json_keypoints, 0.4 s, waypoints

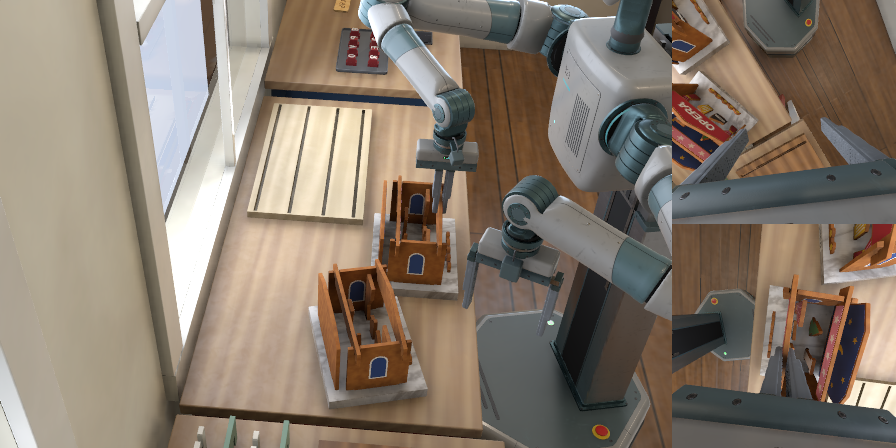R 406 28 166, 0 1 -100, 97 -23 0, 7. L 399 446 257, 0 0 -100, -81 58 0, 128. Base. Camera 878 1407 1343, -13 -75 -65, -99 15 3
{"right": {"points": [405.3, 27.7, 285.8, 392.4, 31.5, 165.8, 418.7, 25.4, 165.8]}, "left": {"points": [399.1, 445.9, 377.1, 339.3, 489.1, 257.0, 459.5, 402.7, 257.3]}, "base": [0.0, 0.0, 0.000]}

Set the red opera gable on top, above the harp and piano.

{"right": {"points": [405.2, 27.2, 273.6, 395.7, 30.2, 153.6, 415.2, 25.7, 153.6]}, "left": {"points": [399.1, 445.8, 377.2, 339.4, 489.1, 257.1, 459.5, 402.7, 257.4]}, "base": [0.0, 0.1, 0.000]}
